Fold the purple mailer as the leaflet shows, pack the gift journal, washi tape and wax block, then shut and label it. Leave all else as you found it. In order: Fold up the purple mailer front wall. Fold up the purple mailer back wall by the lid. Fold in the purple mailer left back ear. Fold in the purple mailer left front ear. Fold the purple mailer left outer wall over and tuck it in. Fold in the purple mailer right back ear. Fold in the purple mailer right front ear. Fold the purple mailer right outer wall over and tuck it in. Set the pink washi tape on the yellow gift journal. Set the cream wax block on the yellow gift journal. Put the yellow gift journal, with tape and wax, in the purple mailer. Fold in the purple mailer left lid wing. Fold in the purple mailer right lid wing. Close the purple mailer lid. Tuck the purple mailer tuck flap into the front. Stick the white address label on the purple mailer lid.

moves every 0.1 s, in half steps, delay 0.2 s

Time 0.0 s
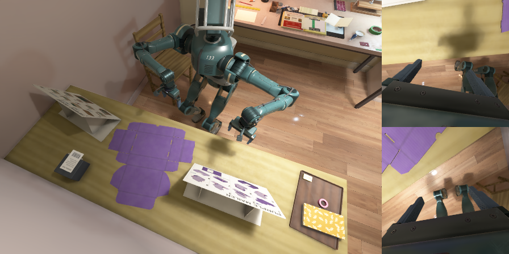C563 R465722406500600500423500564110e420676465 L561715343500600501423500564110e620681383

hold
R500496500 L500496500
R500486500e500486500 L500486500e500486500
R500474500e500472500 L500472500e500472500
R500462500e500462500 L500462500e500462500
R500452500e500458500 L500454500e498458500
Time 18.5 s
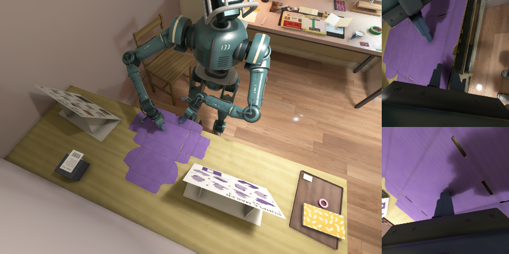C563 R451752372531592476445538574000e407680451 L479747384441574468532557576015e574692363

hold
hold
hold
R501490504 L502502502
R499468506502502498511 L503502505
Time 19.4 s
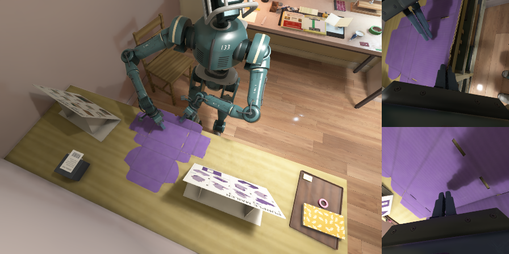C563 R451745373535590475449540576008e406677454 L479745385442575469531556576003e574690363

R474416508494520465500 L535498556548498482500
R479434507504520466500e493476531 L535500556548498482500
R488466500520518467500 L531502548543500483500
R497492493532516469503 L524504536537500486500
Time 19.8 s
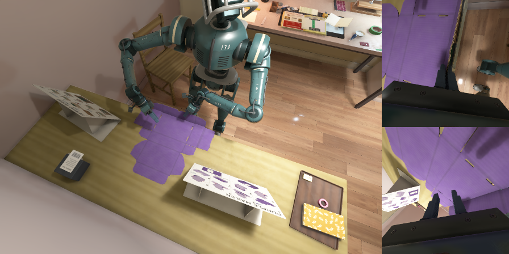C563 R444725375552577462474557578030e402671469 L486744395451586490536531588003e576688361

R502504490537516470500 L515510521528500488500
R501504492537516470500 L511516510519500493500
R503504492537516470500 L510520502513500494500
R502504490537514470500 L515524494509500495500
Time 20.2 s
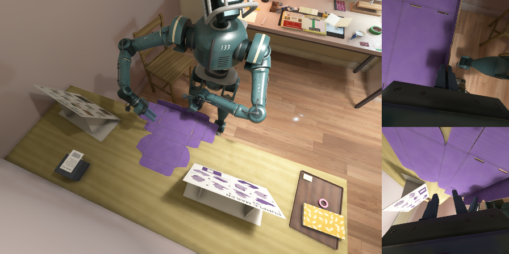C563 R443721375565570469498542591033e402671465 L491744403459591512537504593003e579688361

R502502490539514470500 L523526485507500497500
R502502490539516470503 L532528479507498497500e533494497
R504502490537516472500 L537524474507498497500e539492498
R502502490537516472500 L543522471505500497500
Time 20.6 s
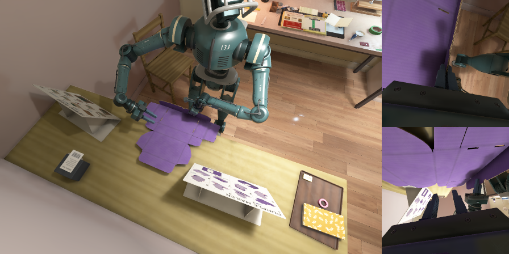C563 R443721373577560480516512598033e404675457 L494748402461590519538497593003e583689361

R500500488537516470500 L548522469505500497500
R502500488537516470503 L550522468505500497500
R502500488537514472500 L550520466505500497500
R500500488537516470500 L548520465505498497500
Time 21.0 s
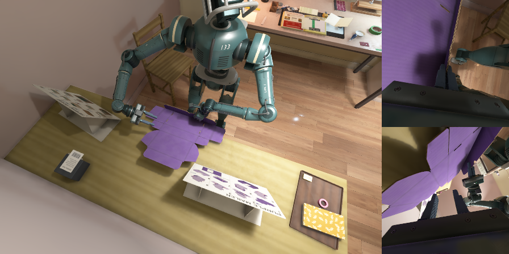C563 R443721370587547486527478594036e407678450 L503753396463590523537492592003e593687361

R497506483537516470500e527538474 L540518468
R493512479537516470503e536548465 L531516473502500498500
R494516475537516470500e541544460 L520512479502500498500
R496516475535514471500e543534462 L511510484502500498500
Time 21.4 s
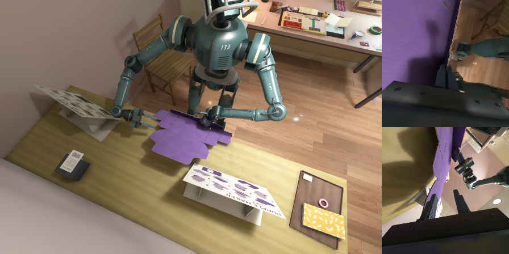C563 R443721367594530486529446579039e412684444 L513757390464590525537488592003e604685363

R505512481521510481500e528524480 L506508489
R512504490505506493500e508514501
R509498495e501508508
hold
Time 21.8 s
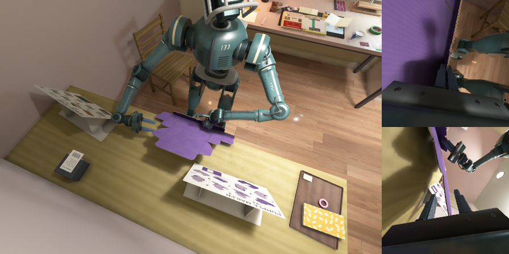C563 R443724362597515481523423560042e420692436 L516758387465590527537487592003e606685363

hold
hold
hold
hold
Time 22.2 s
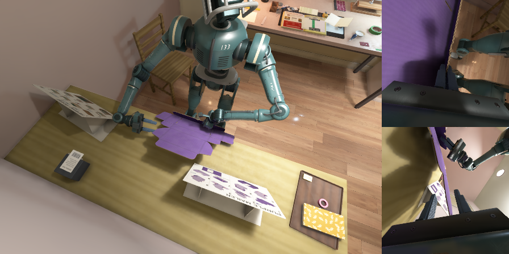C563 R444724362597514480524423560042e420693437 L517758387465590527537487592003e606685363

R524506492501508494497
R547508483500516486496e509540534
R556504479499518484500e519552534
R559500475496516487500e522546528
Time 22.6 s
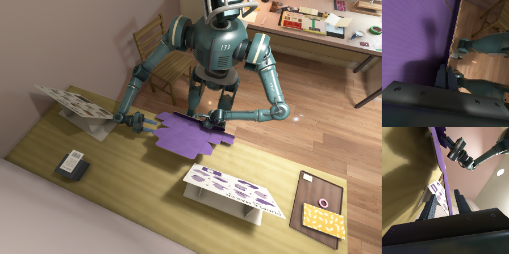C563 R446725361597513478524423559041e420694439 L517759387465590527537487592003e606685363

R563500474496516489500
R557500475496514489500
R535500484497508493500
R511500494500504498497
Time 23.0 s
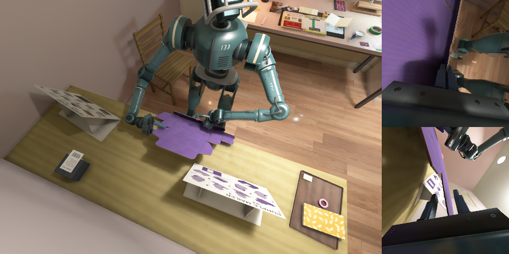C563 R459725356594502465523422558038e424704445 L517759387465590527537487592003e606685363

R500500500
R498500502500500500465
hold
hold
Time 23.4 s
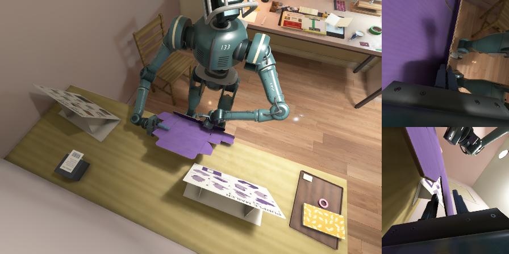C563 R464725354592499461523422558035e426706446 L517759387465590527537487592003e606685363

hold
hold
hold
hold
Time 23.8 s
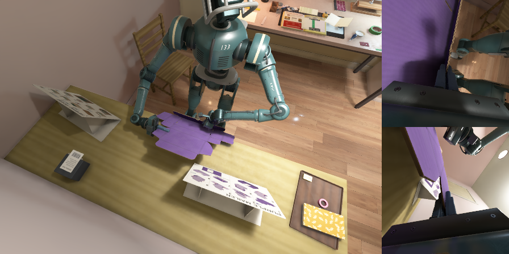C563 R464725354592499462523422558003e426706446 L517759387465590527537487592003e606685363

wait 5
R502500500491500505500 L501494504495498503500
R502498502483500507500 L504484511491500505500
R503500505480500509500 L506478513489500506500
R503502507480500509500 L506474513487500506500
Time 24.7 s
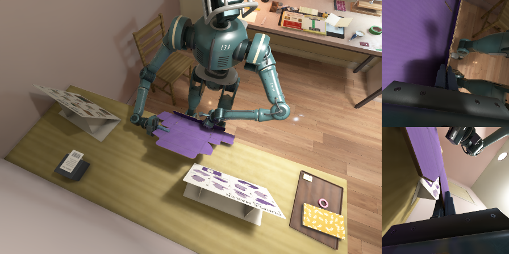C563 R464725354592499462525425561002e426706446 L517758388464590525537489592003e607685363

R503506507482500509500 L504472513489498506500
R505510507484500510500 L502468511491498507500
R507512509484500510500 L501468506491498507500
R508512513484498510500 L498468502491498507500
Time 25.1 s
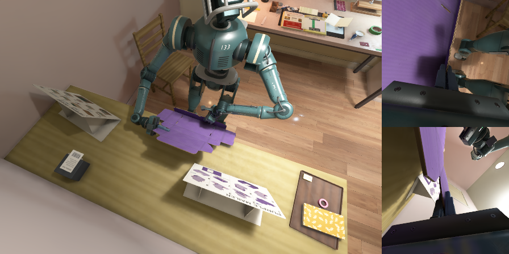C563 R464725355592499461529436571002e426707448 L519752392462591518538498593003e610684364

R510514516484498510500 L496466499490498509500
R510514514482496511500 L493468493486498510500
R508504503475496514500 L486478475480496513500
R504494490469496517500 L481490456471496514500e504500501
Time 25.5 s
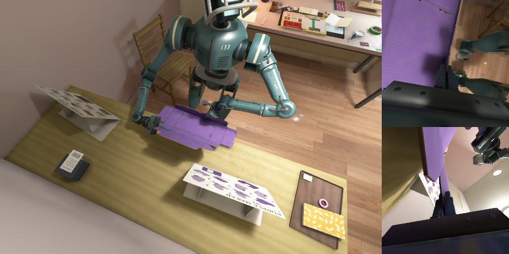C563 R465726357592499460534448578002e427709450 L520746394459590513539504592003e612682364

R500490478467496517500 L477498445467496515500
R497494471467496515500 L474500437467496515500
R496500465472498512500 L473504433470494511500
R492504460478498511500 L475506433474494510500
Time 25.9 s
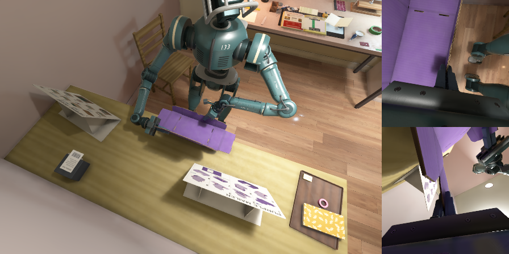C563 R464724353592500462537472589002e428709447 L516745386451587496537525590003e613682365

R494502465487498506500 L479508444483496507500
R496502473491498505500 L485508457487496504517
R500504490493500503500 L490508474
R504506503493500503500 L495498495498498502515
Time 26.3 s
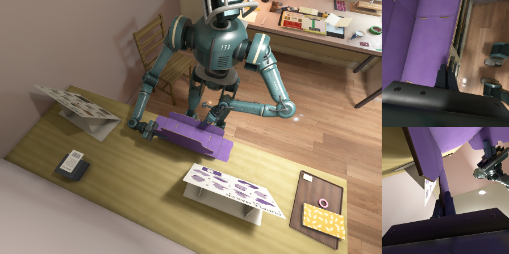C563 R462724346593500463537489592002e432705436 L512744375446582483534540585003e613683365

L507460519495500503500
L519428532495496503500
L528440503516482503500
L534472465536470500497e540456505
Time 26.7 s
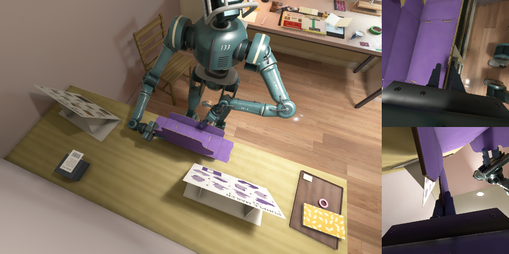C563 R462724345593500463537493593002e433705435 L513739375444580479532544584022e613683365

L535492445547464500500
L532498440548460502495
L532504440546460504500
L532506438546460506496
